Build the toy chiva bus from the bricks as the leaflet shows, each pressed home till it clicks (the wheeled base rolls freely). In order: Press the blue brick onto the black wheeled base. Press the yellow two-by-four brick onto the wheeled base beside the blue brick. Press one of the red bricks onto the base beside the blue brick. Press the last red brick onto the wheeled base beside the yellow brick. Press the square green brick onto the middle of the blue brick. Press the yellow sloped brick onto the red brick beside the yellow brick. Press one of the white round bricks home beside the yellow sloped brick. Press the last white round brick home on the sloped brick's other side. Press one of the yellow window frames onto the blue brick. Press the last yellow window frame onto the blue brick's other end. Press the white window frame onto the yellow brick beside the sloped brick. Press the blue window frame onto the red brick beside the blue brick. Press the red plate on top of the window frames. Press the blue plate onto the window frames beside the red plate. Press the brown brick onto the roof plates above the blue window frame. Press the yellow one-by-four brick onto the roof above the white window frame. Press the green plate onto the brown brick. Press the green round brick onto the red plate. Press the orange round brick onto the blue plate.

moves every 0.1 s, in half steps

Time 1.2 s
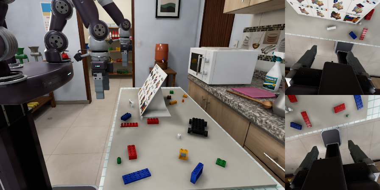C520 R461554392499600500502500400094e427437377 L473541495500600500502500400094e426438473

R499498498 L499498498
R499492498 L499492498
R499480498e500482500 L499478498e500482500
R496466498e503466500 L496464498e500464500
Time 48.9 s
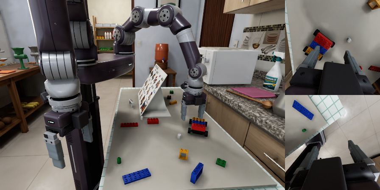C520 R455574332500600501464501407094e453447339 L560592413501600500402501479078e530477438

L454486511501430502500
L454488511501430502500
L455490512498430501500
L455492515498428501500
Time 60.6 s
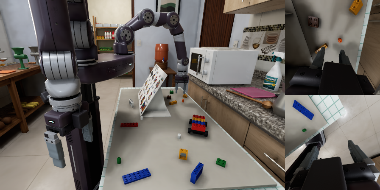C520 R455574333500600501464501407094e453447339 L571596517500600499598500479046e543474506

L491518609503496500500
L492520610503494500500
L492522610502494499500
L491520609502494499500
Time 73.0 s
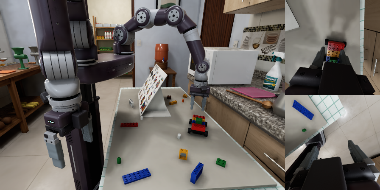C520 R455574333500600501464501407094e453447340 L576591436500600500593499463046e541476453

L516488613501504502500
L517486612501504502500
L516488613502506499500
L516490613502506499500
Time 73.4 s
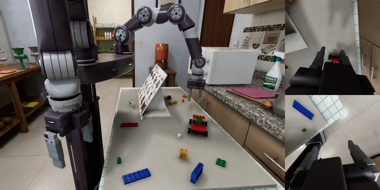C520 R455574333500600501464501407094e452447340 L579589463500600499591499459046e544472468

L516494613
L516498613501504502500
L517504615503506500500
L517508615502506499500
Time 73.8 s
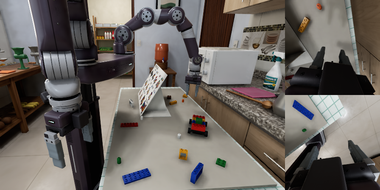C520 R455574333500600501464501407094e452447340 L582589486500600500590500456046e546472484

L517512612502504499500
L517516612502504499500
L516520610503506500500
L516522610
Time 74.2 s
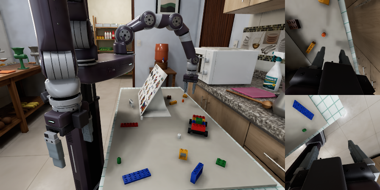C520 R455574333500600501464501407094e452447340 L586593510500600500588500453046e547477499

L516524610502504499500
L516524610502506499500
L516522610502506499500
L515522606502504499500
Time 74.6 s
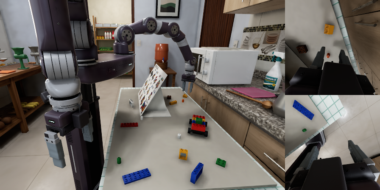C520 R455574333500600501464501407094e453447340 L589598533500600499586500450046e546487513

L513518589502504499500
L508514564
L503506534
hold
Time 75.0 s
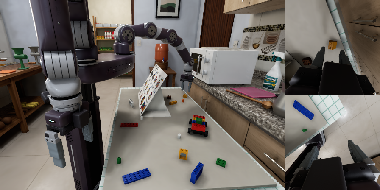C520 R455574333500600500464500407094e453447340 L590601544500600500586500448046e544497521

hold
hold
hold
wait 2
L499498498
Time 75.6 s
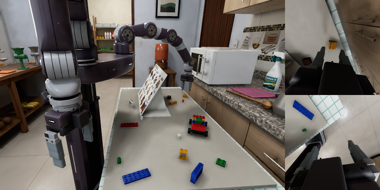C520 R455574333500600500464500407094e453447340 L591600544500600500586500449046e544497521

hold
hold
hold
L498500501500520500500
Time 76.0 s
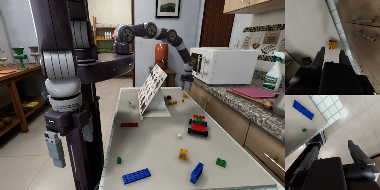C520 R455574333500600500464501407094e453447340 L591600544500600500585500447046e544497521

L498504501500540500500
L497506500500554500500
L497506500500562500500
L497506500500566500500
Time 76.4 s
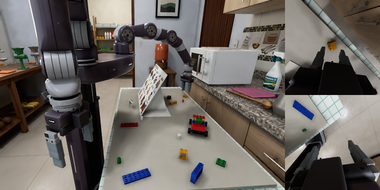C520 R455574333500600500464501407094e453447340 L591602544500600500556500417046e544498521

L497506500500566500500
L498506501500568500500
L498506501500568500500
L498506501502568499500
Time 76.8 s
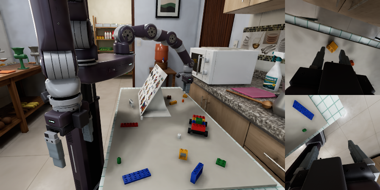C520 R455574333500600500464501407094e453447340 L591604544500600500509500400046e544500521

L499506498502568499500
L499506498500566500500
L497506500500564500500
L498504501500556500500
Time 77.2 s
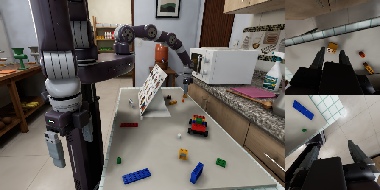C520 R455574333500600500464501407094e453447340 L590606544500600500462500408046e544502521

L498502501500542500500
L498500501500524500500
hold
hold
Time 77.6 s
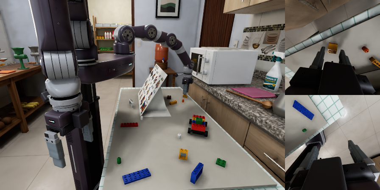C520 R455574333500600500464501407094e453447340 L591606544500600500448500415046e544503521

hold
hold
L496498498
hold
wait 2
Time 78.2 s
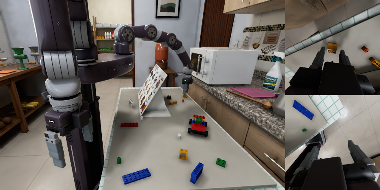C520 R455574333500600500464501407094e453447340 L590606544500600500448500414046e544502521

L498512501
L498524501
L497530500
L497526500
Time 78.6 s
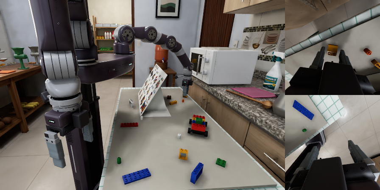C520 R455574333500600500464501407094e453447340 L590610544499600500448500414046e544507521

L497516500
hold
hold
L500496500500500500476
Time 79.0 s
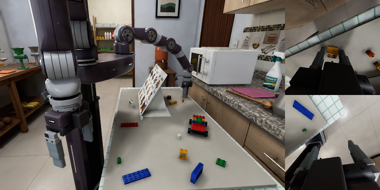C520 R455574333500600500464501407094e453447340 L590613544500600500448500414046e544510520

hold
L497498500
hold
hold
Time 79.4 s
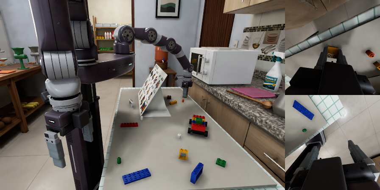C520 R455574333500600500464501407094e453447340 L590613544500600500448500414031e544510520

hold
L498474491502498499500
L496452480502492499500
L491450447500476500500
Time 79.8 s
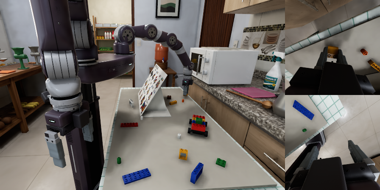C520 R455574333500600500464500407094e453447340 L590607541500600501452501412031e545502520

L486464414498460501500
L486472396498452501500
L485476391498450501500
L484476392497450500500
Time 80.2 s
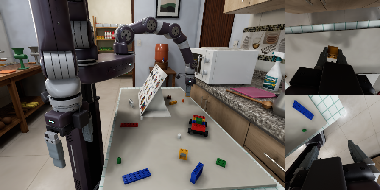C520 R455574333500600500464500407094e453447340 L588601519500600501486501401031e547489509

L484476392497450500500
L484478392498452501500
L484478392498452501500
L486476393497450500500
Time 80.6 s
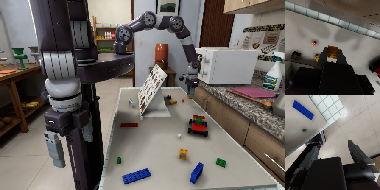C520 R455574333500600500464500407094e453447340 L585597496500600501521501402031e548481494

L486476393497450500500
L485478394498452501500
L485478394498452501500
L485480394497450500500
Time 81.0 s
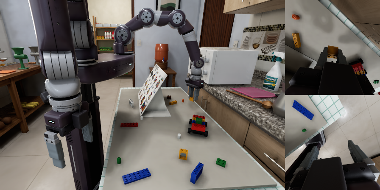C520 R455574333500600500464501407094e453447340 L583592474500600501555500416031e547476479

L486480393499450498500
L485486391500448500500
L485490391498446501500
L485496394497450500500
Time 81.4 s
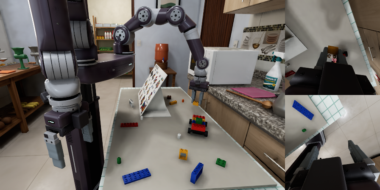C520 R455574332500600501464501407094e453447340 L580589451500600501582501443031e543474464

L486502398497456500500
L488506415497464500500
L490506437497472500500
L497504466
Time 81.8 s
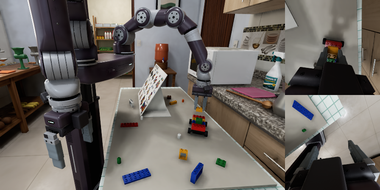C520 R455574332500600501464501407094e452447340 L578591434500600500593500465031e540477453

hold
L498500501500498500500
hold
L498498501500500500500
L500500503
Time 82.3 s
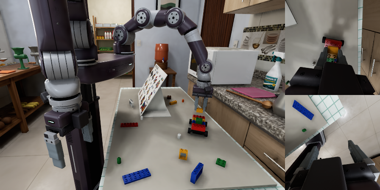C520 R455574333500600501464501407094e452447340 L578591434500600500594500466031e540478452

L501510504
L501522504
L501526504
L500524503
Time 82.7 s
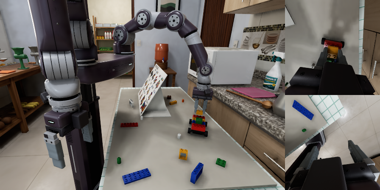C520 R455574333500600501464501407094e452447340 L579595434500600500594500465031e541482452

L500518503
L498510501
hold
L497500503
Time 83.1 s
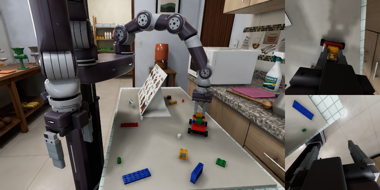C520 R455574333500600501464501407094e452447340 L579598434500600500594500465031e542484452

hold
hold
L500498503
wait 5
L501498504
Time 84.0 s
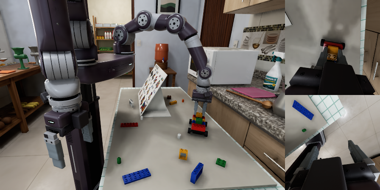C520 R455574333500600501464501407094e452447340 L579598434500600500594500465031e542484452

hold
hold
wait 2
L500502503
hold
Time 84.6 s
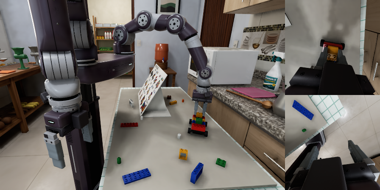C520 R455574333500600501464501407094e452447340 L579598434500600500594500465031e542484452

L500504503
L498504501
L498504501
hold
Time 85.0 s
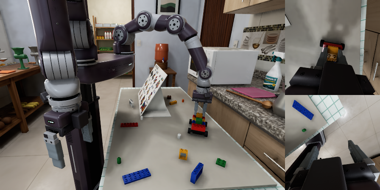C520 R454574333500600501464501407094e452447340 L579599434500600500594500465031e542485452

hold
L498498504
L498494504
L500492503
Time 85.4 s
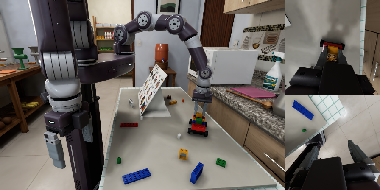C520 R455574333500600501464501407094e453447340 L579598434500600500594500465031e542485452

hold
hold
hold
hold
L496500501
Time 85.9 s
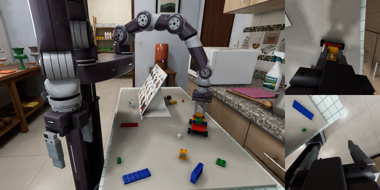C520 R455574333500600501464501407094e452447340 L579598434500600500594500465031e542484452

hold
L497502500
L498504501
L498504501
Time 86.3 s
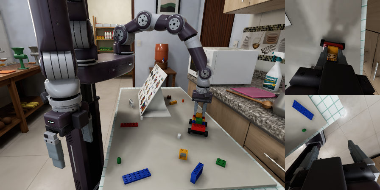C520 R455574333500600501464501407094e452447340 L579599434500600500594500465031e542485452

L500502503
hold
L500504503
hold
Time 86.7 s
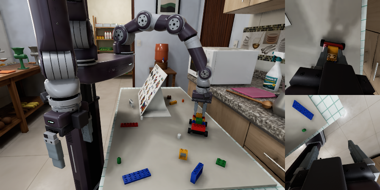C520 R455574333500600501464501407094e453447340 L579599434500600500594500465031e542485452

hold
hold
hold
hold
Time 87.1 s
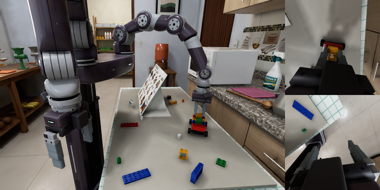C520 R455574332500600501464501407094e453447340 L579599434500600500594500465031e542485452

hold
L500498503
L500494503
hold
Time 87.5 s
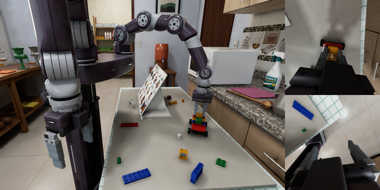C520 R455574332500600501464501407094e453447340 L579598434500600500594500465031e542485452

L497494503
hold
hold
hold
L500500503
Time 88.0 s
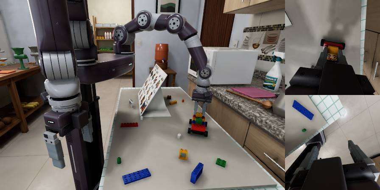C520 R455574333500600501464501407094e452447340 L579598434500600500594500465031e542484452

hold
hold
hold
L500502503
hold
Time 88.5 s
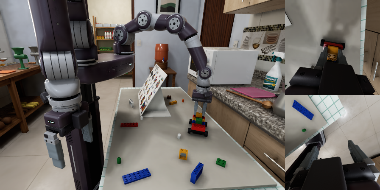C520 R455574333500600501464501407094e452447340 L579598434500600500594500465031e542485452

L500504503
L498504501
L498504501
hold
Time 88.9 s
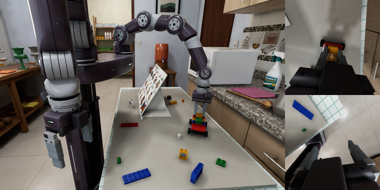C520 R454574333500600501464501407094e452447340 L579599434500600500594500465031e542485452

hold
hold
L498502504
L498500504
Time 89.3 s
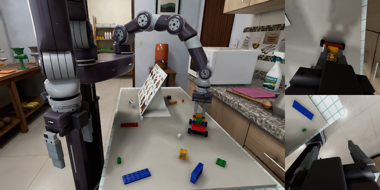C520 R455574332500600501464501407094e453447340 L579599434500600500594500465031e542485452

L498496504
L498492501
hold
hold
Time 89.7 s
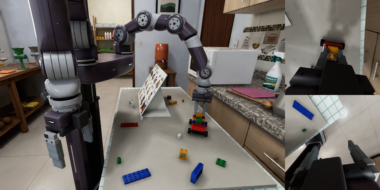C520 R455574333500600501464501407094e452447340 L579598434500600500594500465031e542484452

hold
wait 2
L500500503
hold
L497502503
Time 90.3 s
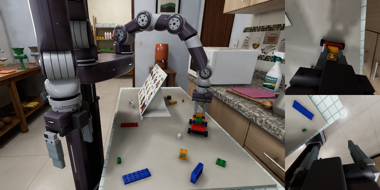C520 R455574333500600501464501407094e452447340 L579598434500600500594500465031e542484452

L497504503
L498506501
hold
L500502503
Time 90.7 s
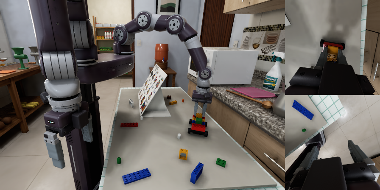C520 R455574333500600501464501407094e452447340 L579599434500600500594500465031e542485452

hold
hold
hold
hold
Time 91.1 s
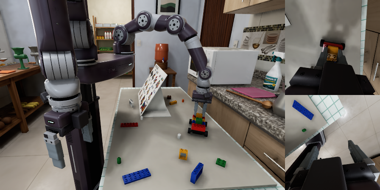C520 R455574333500600501464501407094e453447340 L579599434500600500594500465031e542485452

L498506501
L498510501
L500514503
L500518503
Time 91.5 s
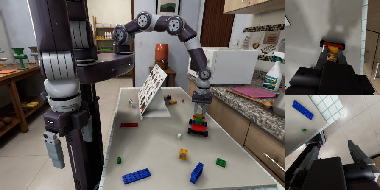C520 R454574332500600501464501407094e453447340 L579600434500600500594500465031e542486452

L500516503
L500520503
hold
hold
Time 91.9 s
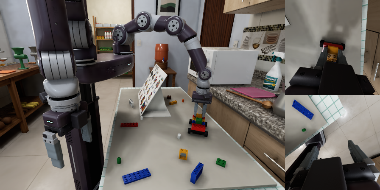C520 R454574333501600501464501407094e453447340 L579600434500600500594500465031e542487452

hold
hold
L498512504
L498504504
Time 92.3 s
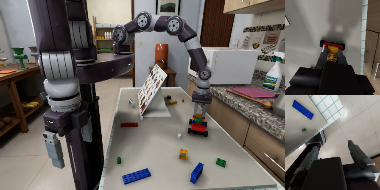C520 R454574333500600501464501407094e453447340 L579600434500600500594500465031e542487452

L498500504
L500498503500502500510
L498498501500502500509
hold
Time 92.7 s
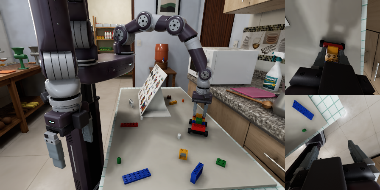C520 R455574333500600501464501407094e453447340 L579600434500600500593500465040e542486452

hold
hold
L500498503
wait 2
L494472500500502500500
L487446491500510500500
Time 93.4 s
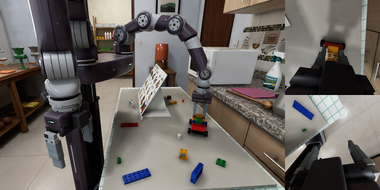C520 R455574333500600501464501407094e452447340 L578598434500600500593500464040e541484452

L463440469500534500500
L441448448500556500490
L431474438500566500500
L429506437498566501500
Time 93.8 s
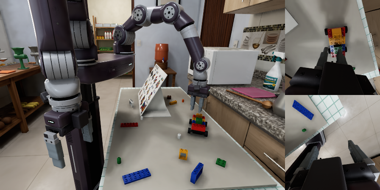C520 R454574333500600501464501407094e452447340 L568588424501600500575500434030e534473445

L436530442498568501500
L440544449501572502500e477532452
L441556448500572500500e478544450
L441562448498570501500e477552452
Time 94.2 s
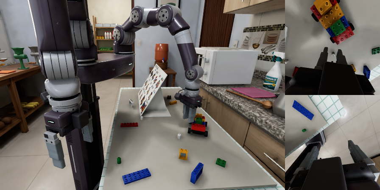C520 R455574332500600501464501407094e453447340 L556596411500600501533500406030e529479435

L449556457498558501500
L463542469497542500500
L478522484497522500500
hold
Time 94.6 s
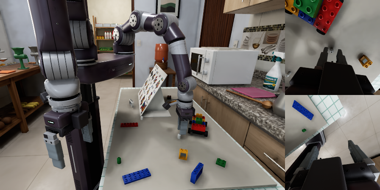C520 R455574332500600501464501407094e453447340 L548606404500600500502500400030e525487429

L498500501500500500500
hold
hold
L500510506
